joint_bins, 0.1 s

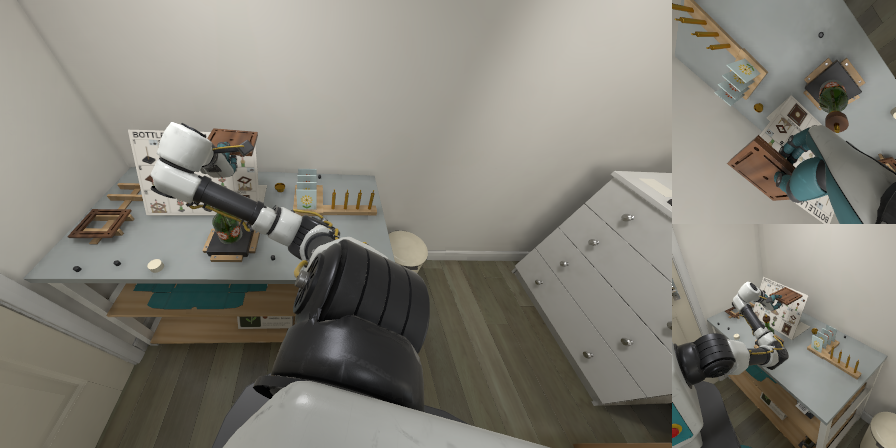R joints 25 44 105 -3 -103 -121, 446 -606 1045, 36 -93 -4, -3 4 -100, 7, tips 15 39 123, 23 62 124, 6 60 124, -10 43 56, -22 42 50. Torso joints 304. Base. Head -77 46. Camera 41 -85 1403, 11 -67 -73, -97 -23 6

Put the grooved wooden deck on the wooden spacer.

134 107 125 103 126 116 0 128 128 128 128 128 128 128 128 128 128 128 128 128 128 128 128 128 128 128 128 128
